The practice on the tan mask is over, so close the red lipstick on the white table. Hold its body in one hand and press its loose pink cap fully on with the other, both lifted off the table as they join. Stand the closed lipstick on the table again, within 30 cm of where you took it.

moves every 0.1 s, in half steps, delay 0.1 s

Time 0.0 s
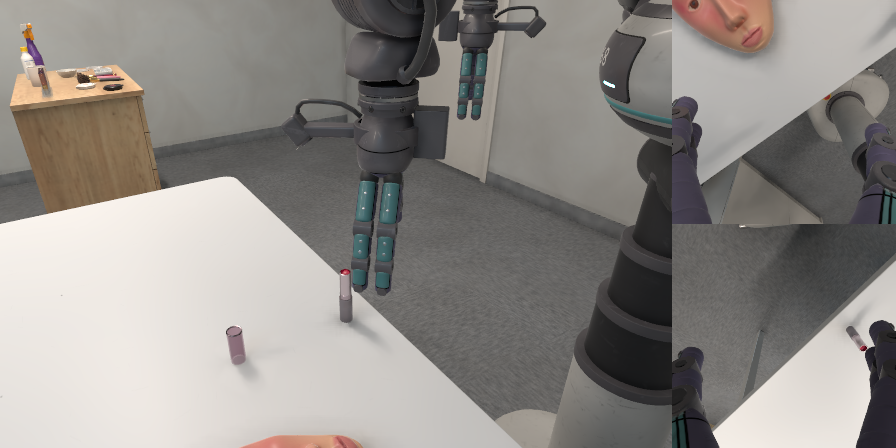C528 R539533391500600500474500404083t500450596i508549597m492549597e575469427 L507543324500600500527500596083t500550596i508451597m492451597e551468337

hold
R492508497494508498500t500504500i500496500m500496500 L496504505501500504500t500496500i500504500m500504500
R480524495483518494500t500507500i500493500m500493500 L489512513502500511500t500493500i500507500m500507500
R467540492472528490500t500510500i500490500m500490500 L483520524504498518500t500490500i500510500m500510500
R457550491462540488500t500510500i500490500m500490500 L478524531506498524500t500489500i500511500m500511500
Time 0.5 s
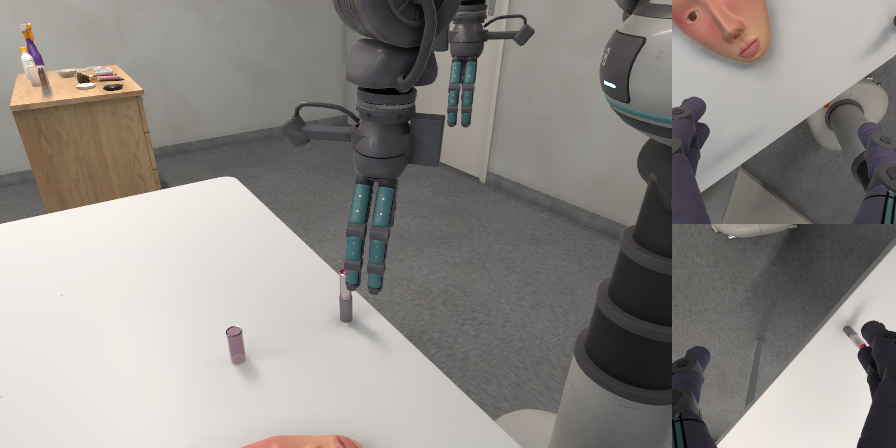C528 R537536390502600494467495406080t500454596i508545597m492545597e573471428 L506544326496600501527500596081t500546596i508455597m492455597e551468337

R455556490458546487500t500509500i500489500m500489500 L473530535506498530500t500491500i500511500m500511500
R457558491456548486500t500507500i500489500m500489500 L469538540508496537500t500493500i500511500m500511500
R458558492454548486500t500506500i500489500m500489500 L467542544509496541500t500495500i500511500m500511500
R461554490454548486500t500505500i500489500m500489500 L467542544509498546500t500495500i500511500m500511500
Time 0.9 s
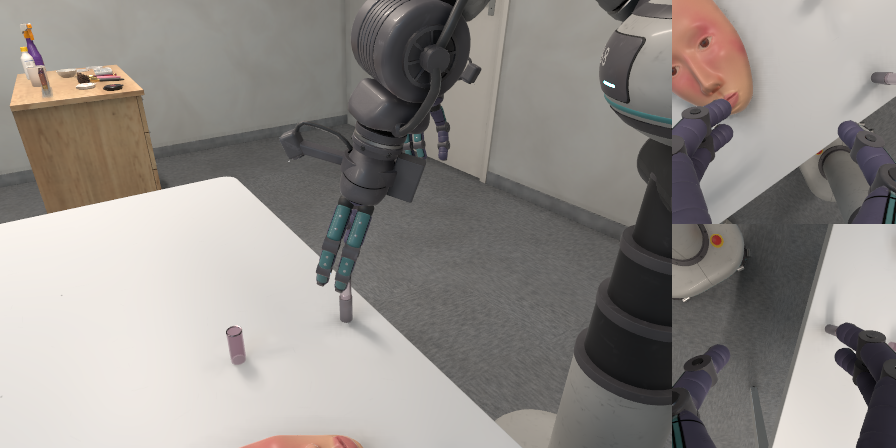C528 R526549387504591458433471431054t500466597i508531597m492531597e564484435 L499552335470595506524501597054t500534596i508469597m492469597e549470336

R463552491454548486500t500506500i500496500m500496500 L468544542510498548500t500494500i500505500m500505500
R467550490455548484500t500507500i500495500m500495500 L469544540510496548500t500492500i500505500m500505500
R471546492455548484500t500508500i500496500m500496500 L472540537510496550500t500492500i500504500m500504500
R475542493456550486500t500500499i500498499m500498499 L476538532512496551500t500502500i500502500m500502500
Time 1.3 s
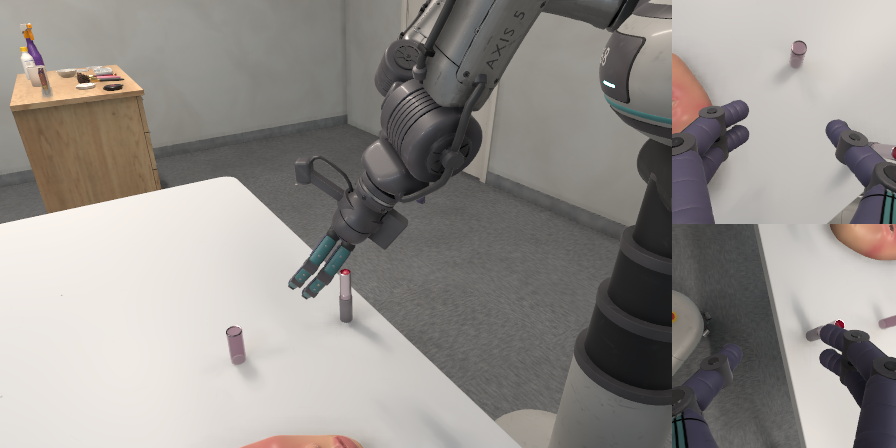C528 R519559384495574433413464467041t500472597i508524597m492524597e559501444 L492561343442581511521502598041t500528596i508476597m492476597e543478327

R479542494456550486500t500510497i500488497m500488497 L478536526512496551500t500489497i500512497m500512497e463586478
R481540493454548486500t500502500i500499500m500499500 L479534524512494551500t500498500i500501500m500501500
R483536494454548486500t500505500i500497500m500497500 L484532522510496550500t500497500i500501500m500501500
R487534495454548486500t500500501i500504501m500504501 L488530515510496548500t500500501i500496501m500496501
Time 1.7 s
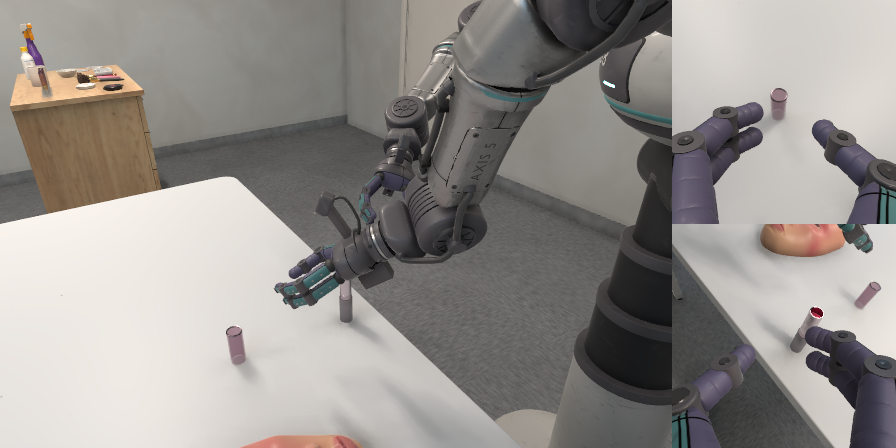C528 R513569382470545416405474519027t500479595i508517596m492517596e561521452 L486570350413548514517502599027t500521596i508483596m492483596e535497322

R491532497458546487500 L492526512510496542500t500499500
R494526498462540488500 L495520509507498534500
R497524497472530490500 L498518506505498523500
R497526497483520494500 L497520503502498513500
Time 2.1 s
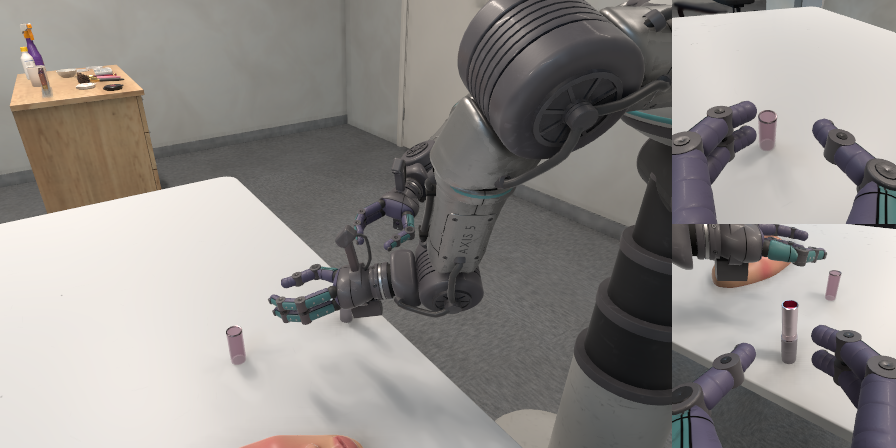C528 R510576382446524419416495554030t500479596i508520597m492520597e570544453 L484575353403520514514500599030t500521596i508480597m492480597e531514326

R499518497491510497500 L497516501502500507500
R500508500
hold
hold
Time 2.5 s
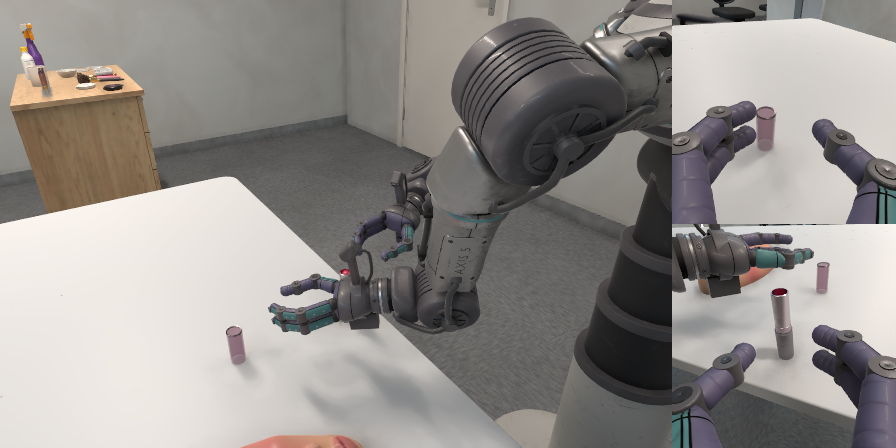C528 R510579382441521422420500560030t500479596i508520597m492520597e574551451 L484577353402515514514500599030t500521596i508480597m492480597e531519327

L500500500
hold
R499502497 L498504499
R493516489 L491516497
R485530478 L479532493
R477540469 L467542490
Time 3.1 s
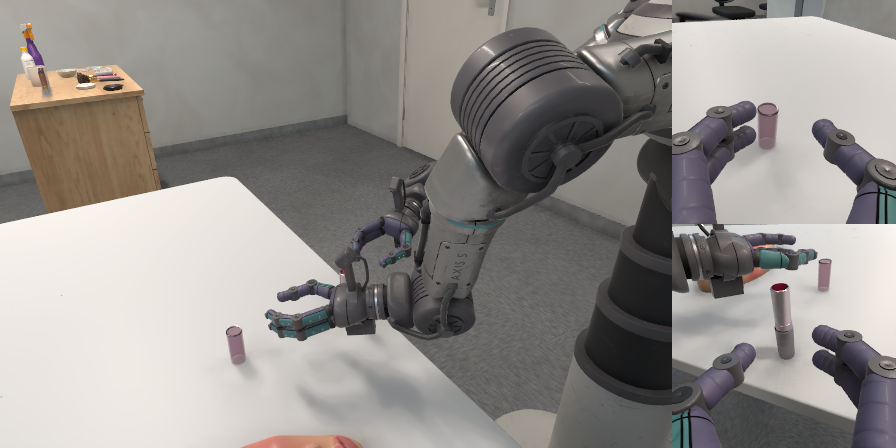C528 R509581381442521422420500560030t500479596i508520597m492520597e574552449 L483579352402515514514500599030t500521596i508480597m492480597e531521328

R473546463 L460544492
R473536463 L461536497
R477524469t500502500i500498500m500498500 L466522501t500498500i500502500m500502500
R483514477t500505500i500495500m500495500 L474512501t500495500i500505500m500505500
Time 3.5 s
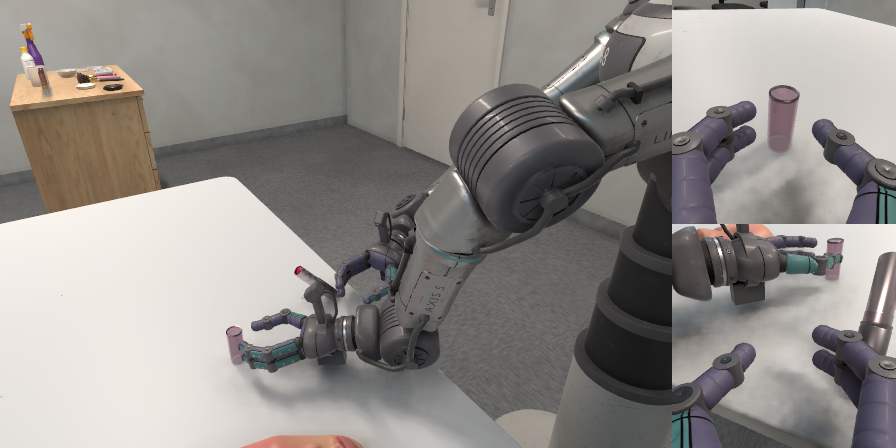C528 R503590372442521421420500560030t500479596i508520597m492520597e571555432 L474589351402515514514500599030t500521596i508480597m492480597e533530331

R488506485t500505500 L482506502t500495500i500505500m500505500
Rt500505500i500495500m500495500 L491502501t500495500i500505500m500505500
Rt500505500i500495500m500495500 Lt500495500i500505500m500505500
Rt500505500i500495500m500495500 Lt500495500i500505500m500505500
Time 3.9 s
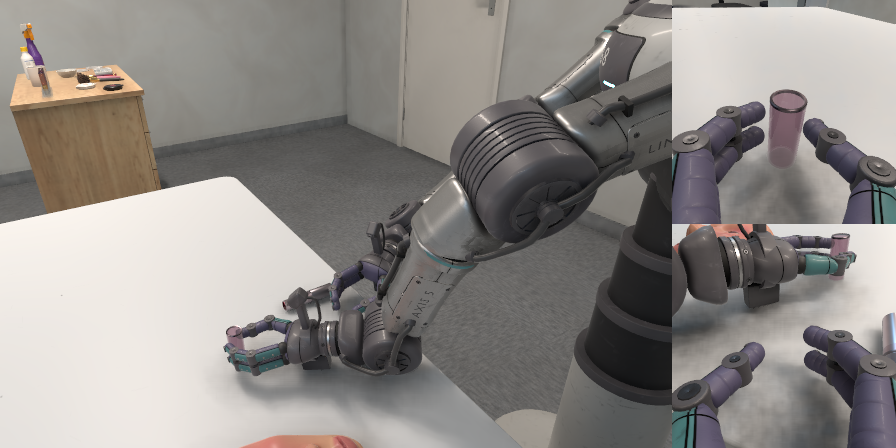C528 R501591369442521421420500560020t500484596i508516597m492516597e569553423 L470590351402515514514500599020t500516596i508485597m492485597e534533333

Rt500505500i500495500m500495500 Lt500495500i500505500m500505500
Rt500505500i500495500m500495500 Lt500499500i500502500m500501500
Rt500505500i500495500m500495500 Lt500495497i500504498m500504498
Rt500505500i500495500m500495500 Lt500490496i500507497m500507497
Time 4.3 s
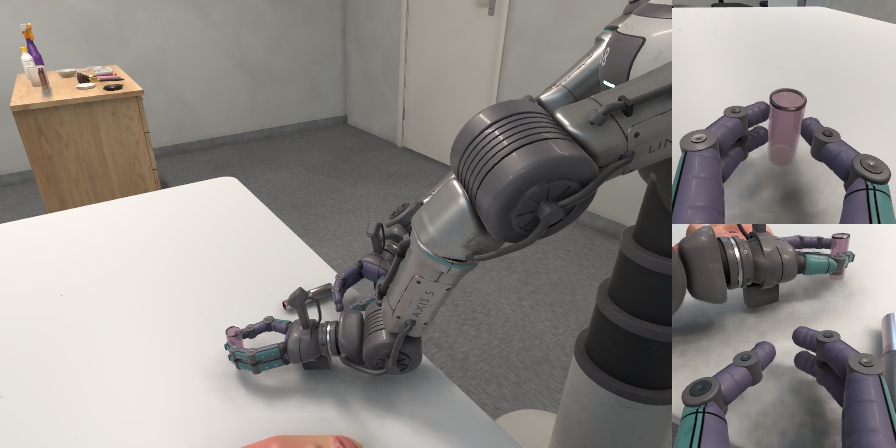C528 R501591369442521422420500560009t500490596i508510597m492510597e569553423 L470590351402515514514500599015t500514597i508488598m492488598e534533333

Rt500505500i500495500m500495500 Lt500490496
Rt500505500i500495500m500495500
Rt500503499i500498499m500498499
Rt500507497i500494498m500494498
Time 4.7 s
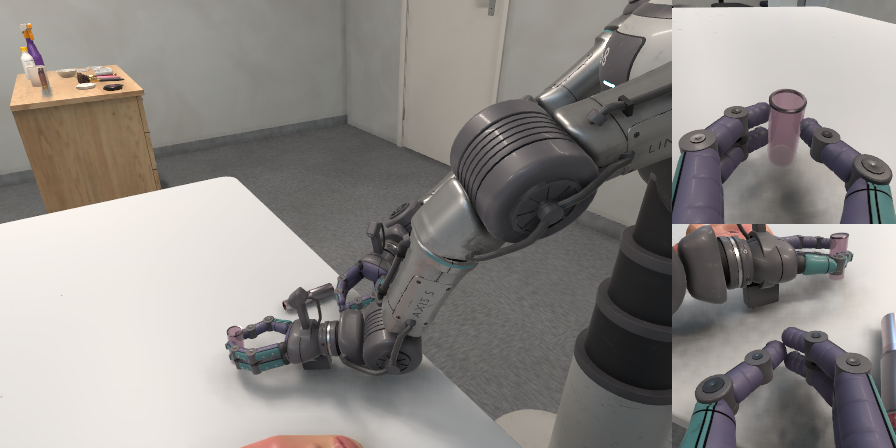C528 R501591369442521422420500560000t500496596i508504597m492504597e569553423 L470590351402515514514500599013t500513596i508489597m492488597e534533333

Rt500508496i500493497m500493497
R501498503t500508496 L500498500
R507486515t500503499i500498499m500498499 L501490503
R514476533499504502500t500502499 L502478507
R517466548499516502500t500496500i500504500m500504500 L502464518498504499500
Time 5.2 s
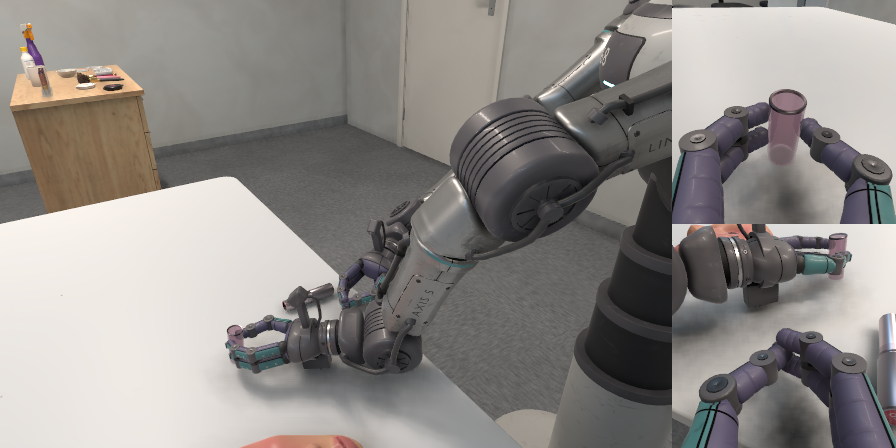C528 R502590371442521422420500560000t500499595i508502596m492502596e569553427 L470589351402515514514500599013t500513596i508489597m492488597e533533333

R515456560497528501500t500487501i500512501m500512501 L504456531499506497500
R508448573497532503500t500482501i500517501m500517501 L506452553501508498500
R500444583499532504500 L510454574501510498500
R495444585499530504500t500491500i500509500m500509500 L513462589499508497500
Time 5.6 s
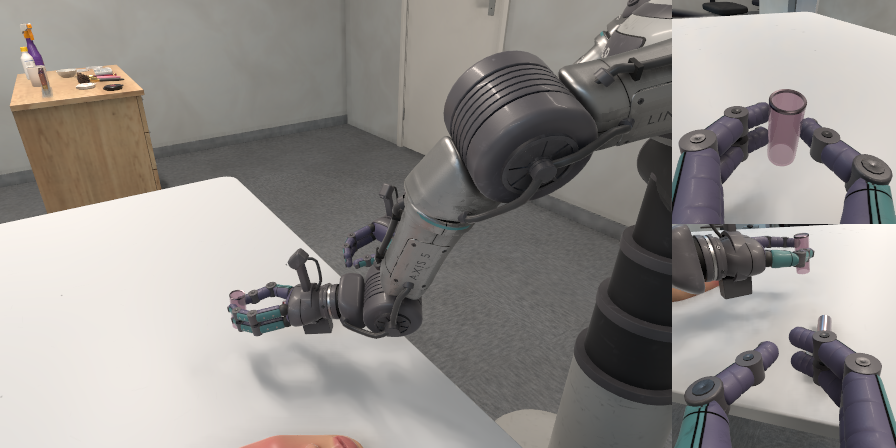C528 R504581384428519433432500573012t500488596i508511597m492511597e577557445 L471580359403517518518500598013t500513596i508489597m492488597e531524334

R491446586497528503500 L514468598499506497500
R488448587497524501500 L514476603501506498500
R484450586499522502500 L512484602500506500500
R484454579499520502500 L512488596500504500500
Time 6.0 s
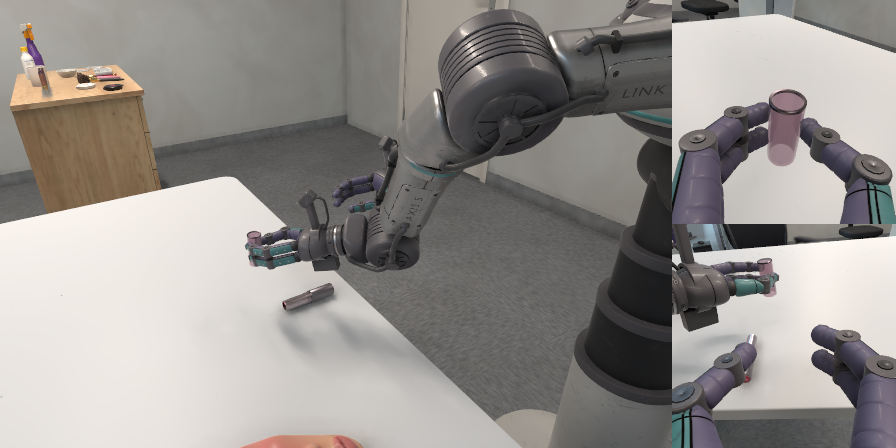C528 R502569404415517450449500586029t500479596i508520597m492520597e583555457 L474573380404518523523500597013t500513596i508489597m492488597e531519344

R485458571497518501500 L513492588501504498500
R486466557499514502500 L511494570
R490476541499510502500 L508496550500502500500
R494488521 L503500527
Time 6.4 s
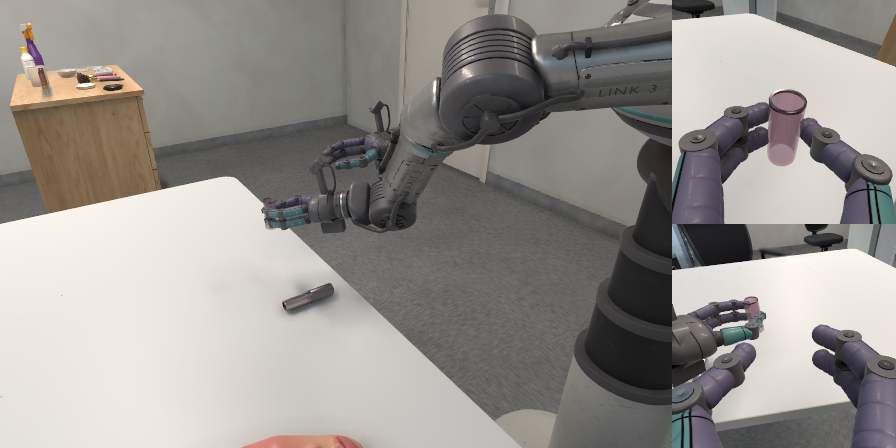C528 R498560420409516462461500592030t500479596i508520597m492520597e585550465 L476571399405519525526500597013t500513596i508489597m492488597e533521356

hold
R500500500
hold
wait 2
R500504500 L500504500
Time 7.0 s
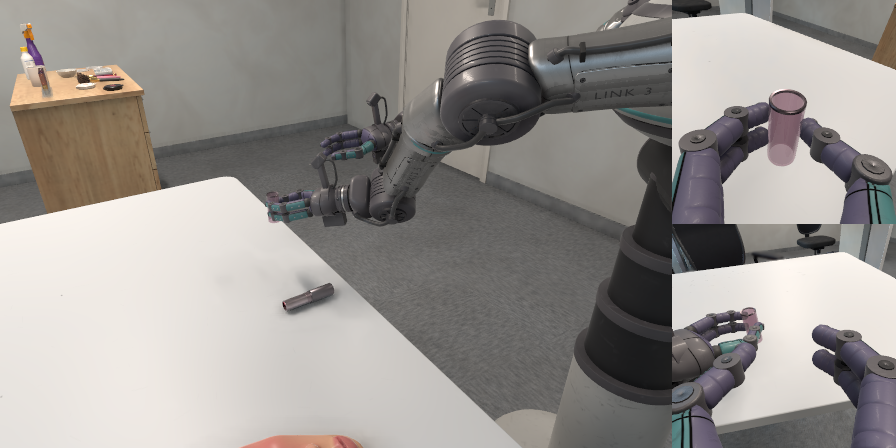C528 R497559423408515464463500593030t500479596i508520597m492520597e585549466 L476572403405519526526500596013t500513596i508489597m492488597e534522358

R500518500e500516500 L500516500e501516503
R501534498e500534500 L502534501e501532503
R501544498e501544498 L500546500e501544503
R500546500e501544498 L500546500e502546501
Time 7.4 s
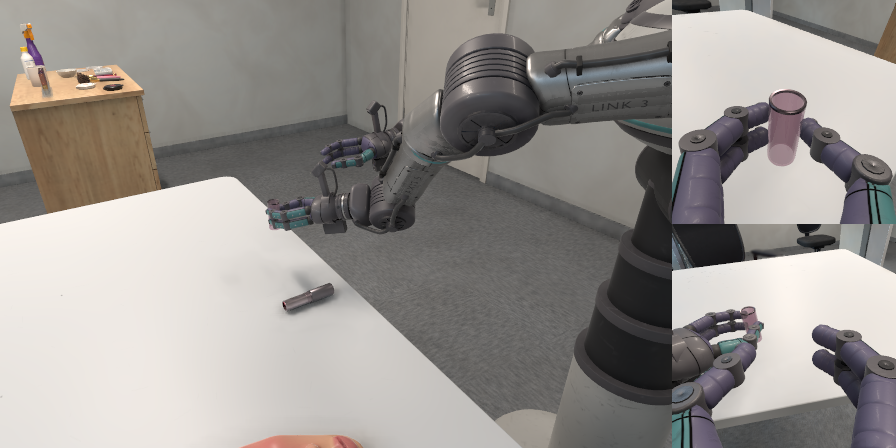C528 R497563423408516464463500593030t500479596i508520597m492520597e585553465 L477576403405519526526500596013t500513596i508489597m492488597e534526359

R500544500e501542498 L502544501e500544500
R502540501e500540500 L500540500e500540500
R502538501e500540500 L500536500e500538500
R501530498e499534504 L500528500e497530497
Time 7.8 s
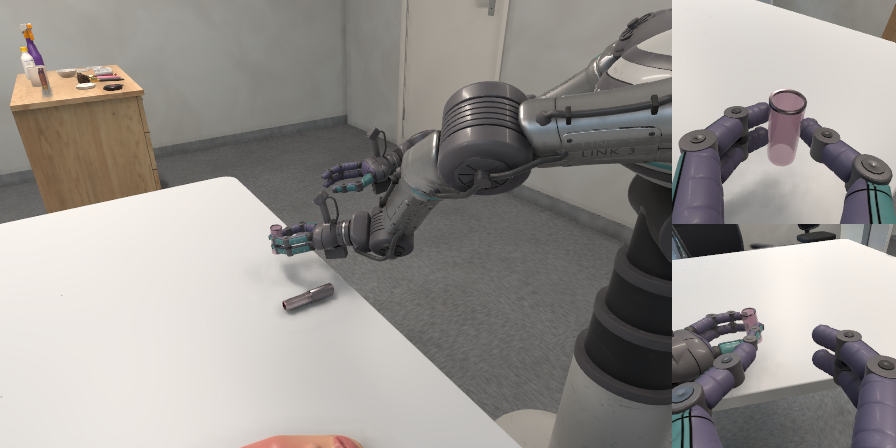C528 R497573423408515464463500593030t500479596i508520597m492520597e585563465 L477586403405519526526500596013t500513596i508489597m492488597e535536359

R501514498e496522505 L500514500e497516497
R500502500
hold
L501500498
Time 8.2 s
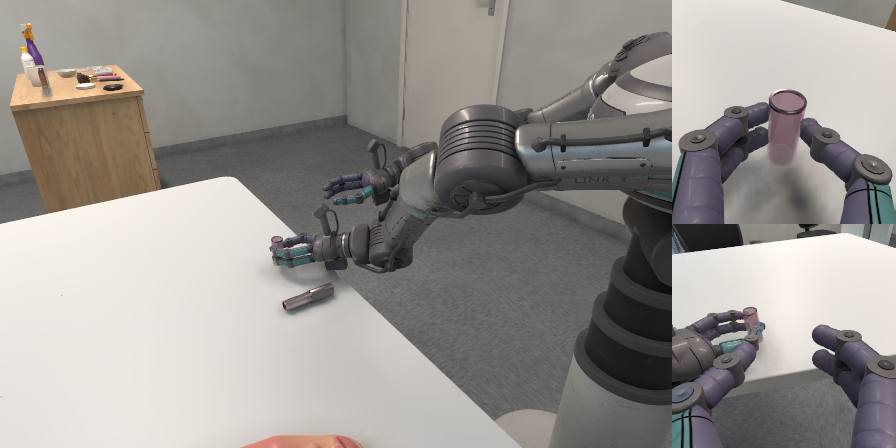C528 R497577423408515464463500593030t500479596i508520597m492520597e585568466 L476590403405519526526500596013t500513596i508489597m492488597e534540358

hold
Lt500492497i500505498m500505498
Lt500497499i500502499m500502499
Lt500501500i500499500m500499500
hold
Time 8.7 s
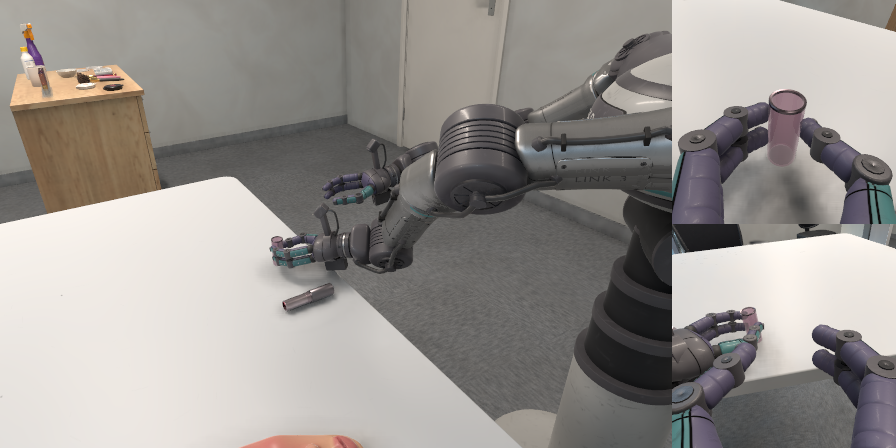C528 R497577423408515464463500593030t500479596i508520597m492520597e585568466 L477590403405519526526500596014t500513596i508488597m492488597e534540358

Lt500501500i500499500m500499500
Lt500501500i500499500m500499500
Lt500502500i500498500m500498500
Lt500503500i500497500m500497500
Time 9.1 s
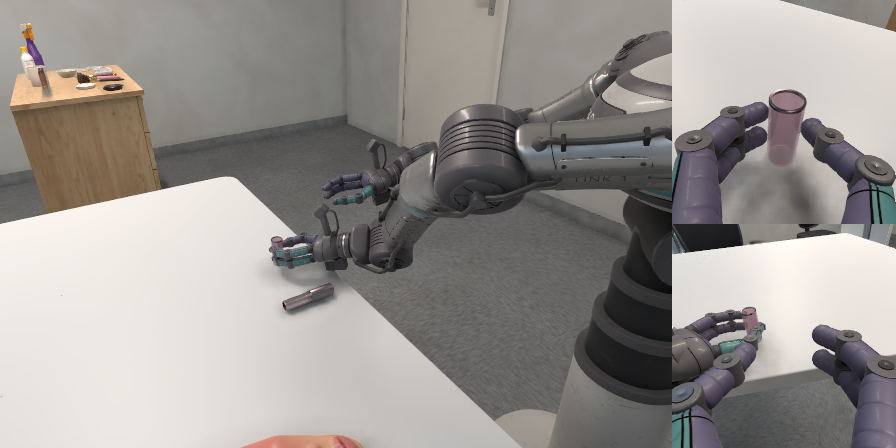C528 R497577423408515464463500593030t500479596i508520597m492520597e585568466 L477590403405519526526500596017t500515596i508487597m492486597e534540358

Li500496500m500497500
Li500497500
Li500499500m500499500
R499500496 L507498498t500503500i500497500m500496500
R499500491 L517494493i500497500
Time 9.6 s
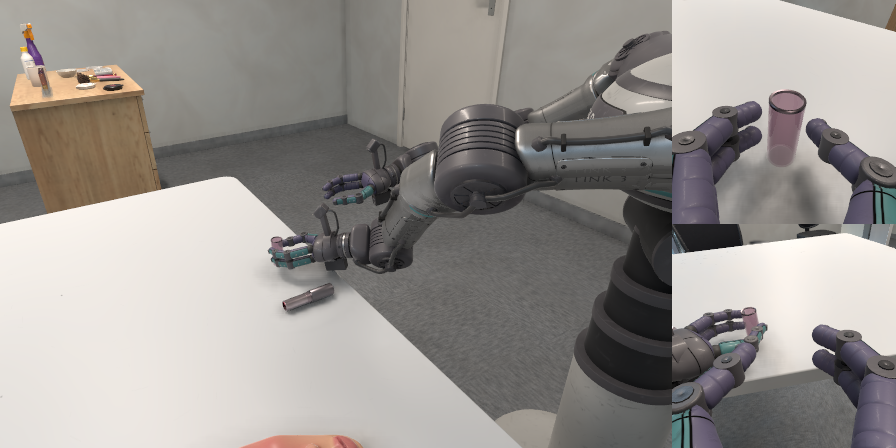C528 R497577423408515464463500593030t500479596i508520597m492520597e585568466 L477590403405519526526500596023t500518596i508483597m492483597e534540358

R498500489500502500500 L530490487t500503500
R497500486 L538486482
R495500483500502500500 L535484480501498492500
R493500483500502500500 L529482478503494480500
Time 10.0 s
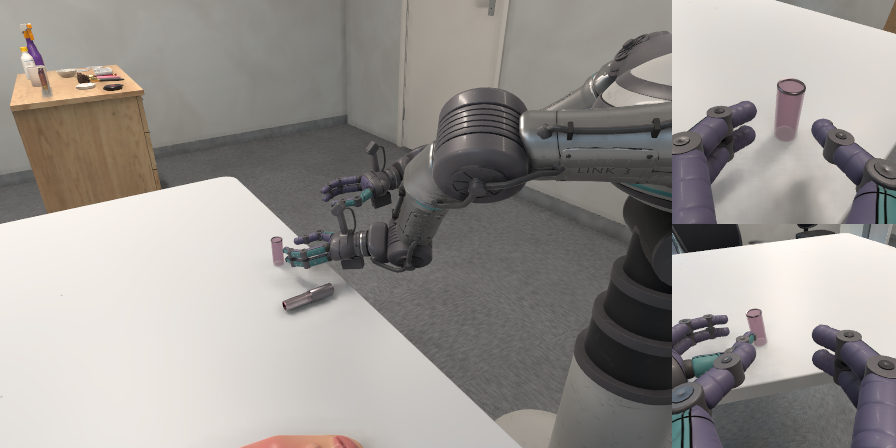C528 R496578420408516465464500593030t500479596i508520597m492520597e584569464 L483588399405520526526499596030t500521596i508480597m492480597e533536356

R494500481500502500500 L526480475506488466500
R494500481500504500500 L525478473511482453500
R491502478 L520476469511480445500
R489504477500504500500 L516474467511480440500
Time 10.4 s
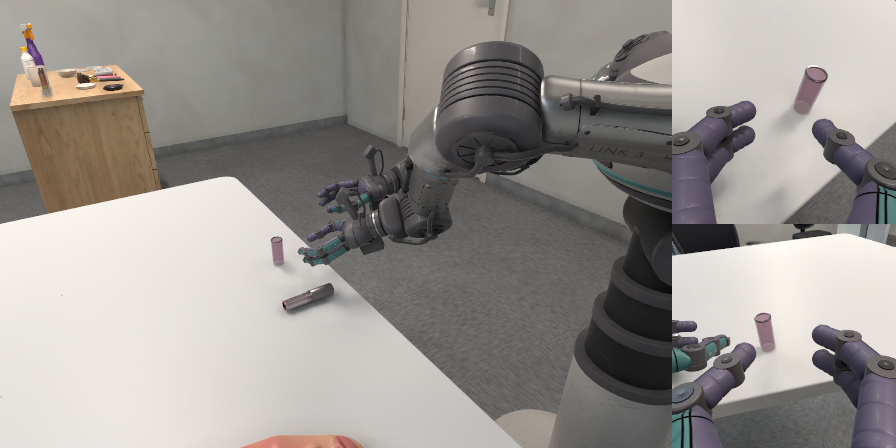C528 R495578416407515467466500594030t500479596i508520597m492520597e582570460 L489584394413546518514487598030t500521596i508480597m492480597e532525349

R489504477500504500500 L511476468512478436500
R488506479500504500500 L506478466512478436500
R488506481500504500500 L501482467514478437500
R487506483500504500500 L500486470514478437500
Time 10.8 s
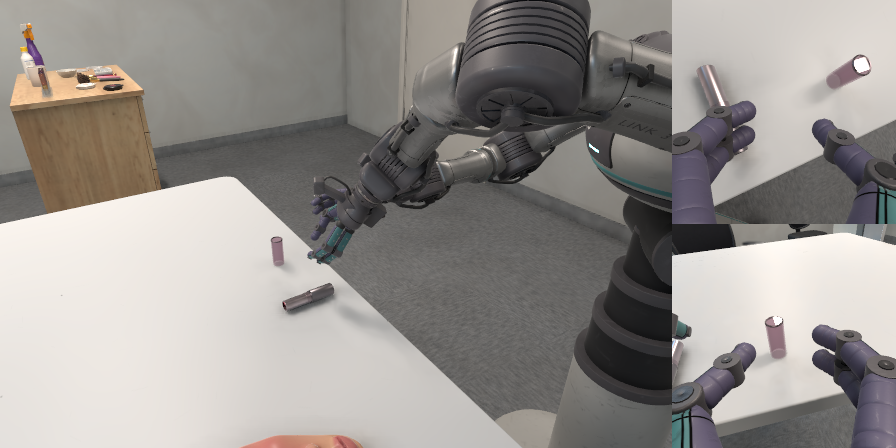C528 R493579411406515469469500595030t500479596i508520597m492520597e580573455 L491579387436576512493478597030t500521596i508480597m492480597e533514339

R488508485500504500500 L497490473513478439500
R488508487500504500500 L495496477512478436500
R488508492 L498502482511480438500
R489508494500502500500 L498506487511482445500
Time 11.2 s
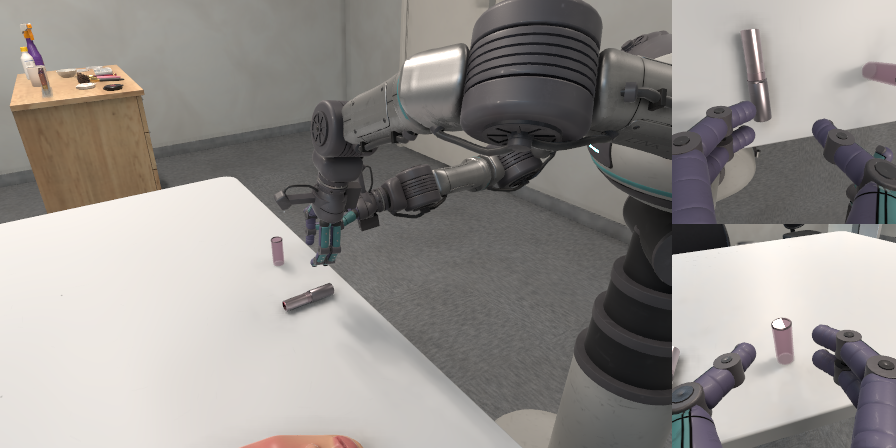C528 R489581408405515472472500596030t500479596i508520597m492520597e578574449 L491578381481597515462479590030t500521596i508480597m492480597e533516333

R491506495500502500500 L499510491509486457500
R492506497 L499514496506492470500
R494504498 L501510498504496484500
L500504500
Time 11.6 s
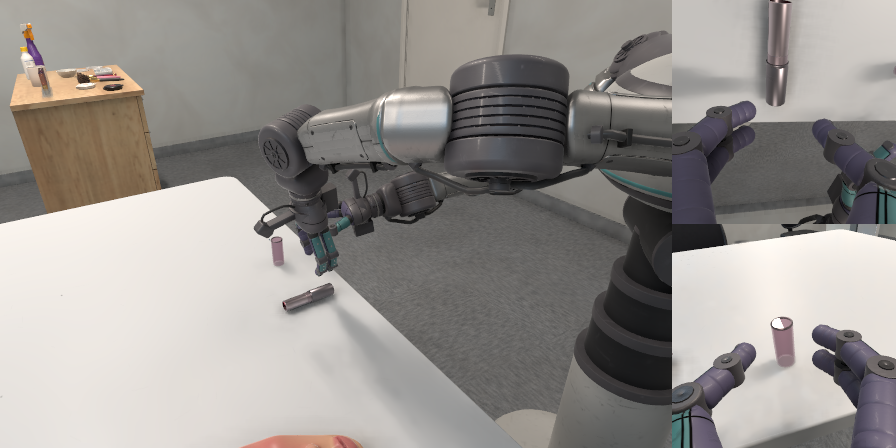C528 R487582407405516473473500596030t500479596i508520597m492520597e576574447 L491580379508597521449486585030t500521596i508480597m492480597e531525336

hold
hold
R487516495 L502520501
R472530490500502500500 L503540503
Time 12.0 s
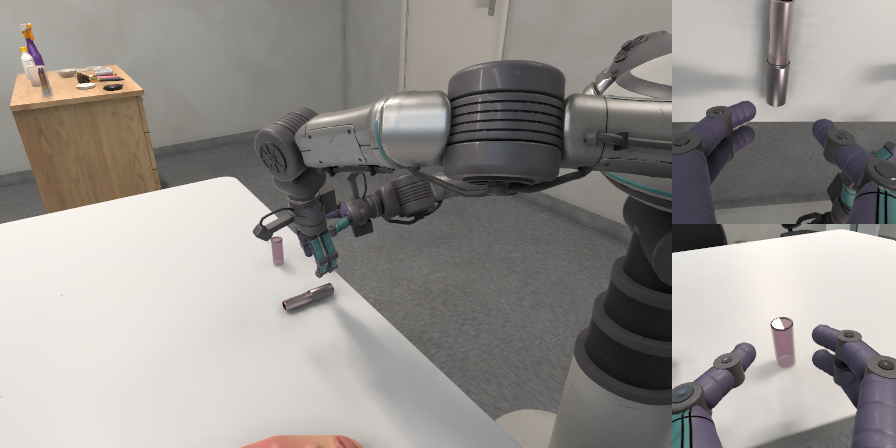C528 R487583407405515473473500596030t500479596i508520597m492520597e576574446 L491581379509597521449486585030t500521596i508480597m492480597e531526337

R462530487 L501548503
R460524488t500502500i500498500m500498500 L502544501t500498500i500502500m500502500
R467516490t500506500i500494500m500494500 L502534501t500495500i500505500m500505500
R479508493 L500522500t500495500i500505500m500505500
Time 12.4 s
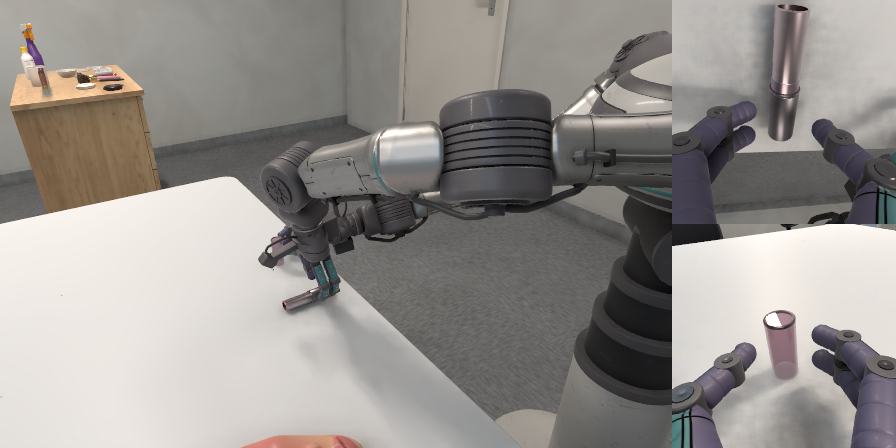C528 R479589404405516474474500596029t500479596i508520597m492520597e572574435 L492590380509597521449486585030t500521596i508480597m492480597e530531338

R491504497t500506500i500494500m500494500 L500510500t500495500i500505500m500505500
Rt500506500i500494500m500494500 Lt500495500i500505500m500505500
Rt500506500i500494500m500494500 Lt500495500i500505500m500505500
Rt500502500i500494500m500494500 Lt500495500i500505500m500505500
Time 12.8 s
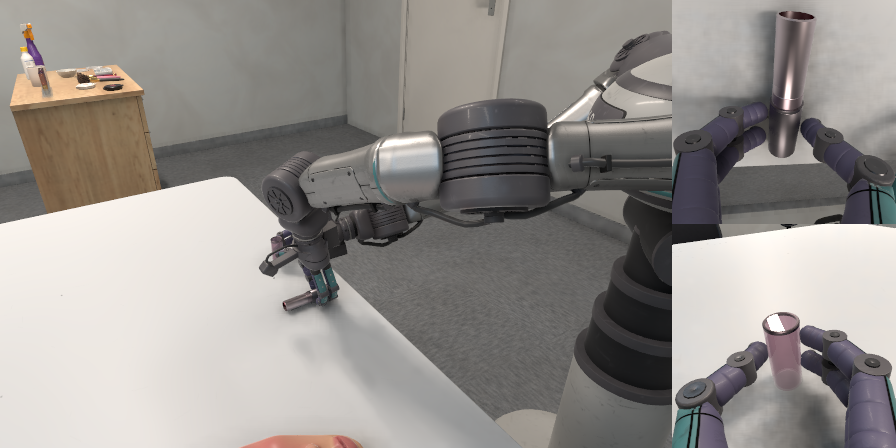C528 R477590403405516474474500596016t500486596i508513597m492513597e570572431 L492593380509597521449486585018t500515596i508486597m492486597e530533339

Rt500505498i500496498m500496498 Lm500505500
Rt500509496i500494497m500494497 Lt500498499i500502499m500502499
Rt500511495i500494497m500494497 Lt500493497i500505498m500504498
Rt500511495i500493497m500493497 Lt500490495i500507497m500506497
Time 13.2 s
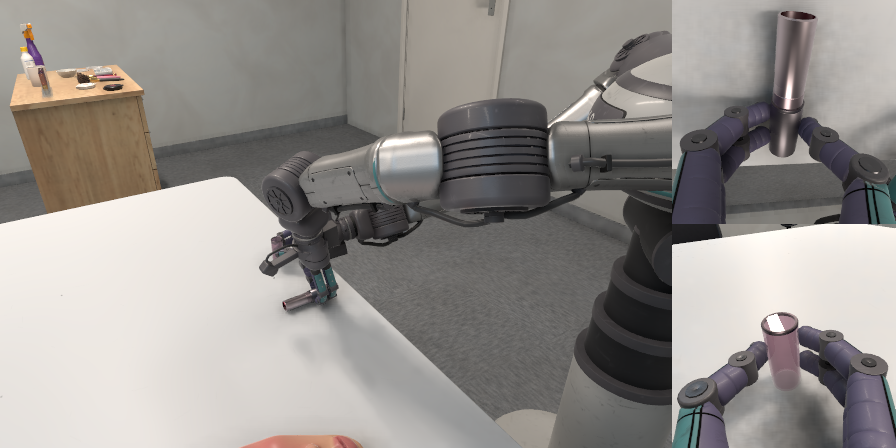C528 R477590403405516474474500596013t500487596i508512597m492512597e570572431 L492593380509597521449486585013t500513597i508488597m492489597e530533339

Rt500510496i500492497m500492497 Lt500490496
Lm500507498
Li500507498
hold
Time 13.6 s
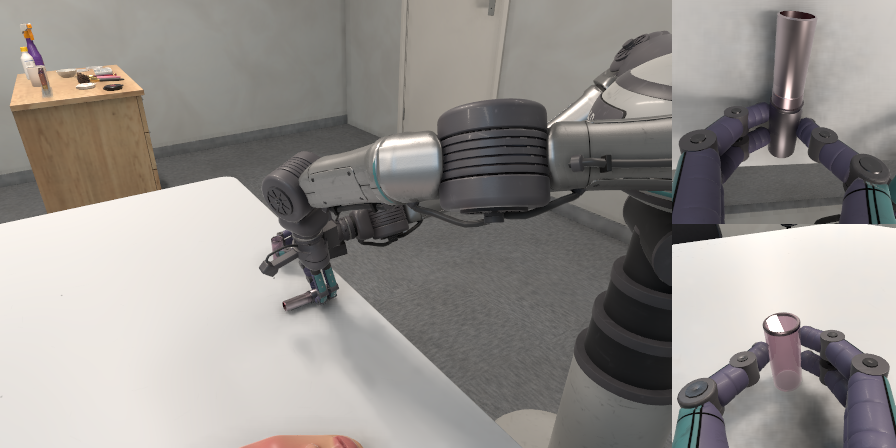C528 R477590403405516474474500596013t500488596i508512597m492512597e570572431 L492593380509597521449486585012t500512596i508488597m492489597e530533339

hold
L500502500t500494498i500506498m500505498
Li500505498m500504498
Lt500495499i500504499m500504499
